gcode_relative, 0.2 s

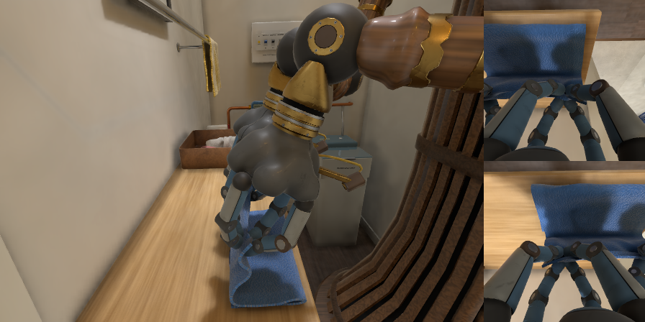R 547 180 957, 38 0 -93, 66 71 26, 8, tips 0 -15 176, 13 -3 175, 0 12 174, -11 3 174. L 545 332 958, 38 0 -93, -65 71 -27, 9, tips 0 16 176, 15 4 176, 0 -12 174, -11 -1 174. Base. Camera 534 632 1202, 3 -93 -36, -100 -2 -3

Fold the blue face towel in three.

T1 G91 G1 X-6.6 Y0.1 Z-9.7 A0.3 B-1.4 C0.1 S0.0
T2 G91 G1 X-5.6 Y0.2 Z-9.9 A0.2 B-1.3 C0.0 S0.1
